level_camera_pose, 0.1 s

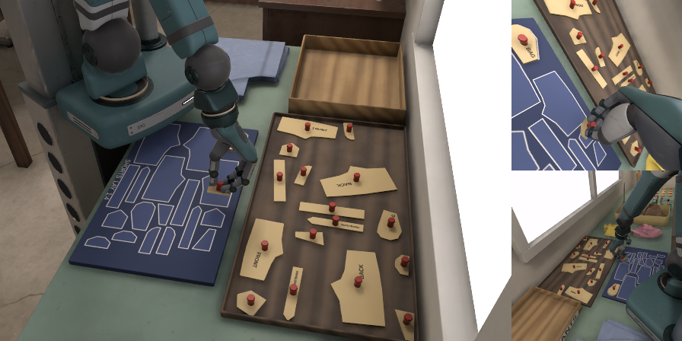R -68 667 700, -43 88 -20, 90 43 -5, 8, tips 15 34 124, 24 57 126, 6 57 126. Base. Camera 738, 0 67 74, 100 0 0
R483667425457588480590543495008t500500500i500500500m500500500 B500500500

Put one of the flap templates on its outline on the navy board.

R467667417451585483587549493004t500503499i500499500m500499500
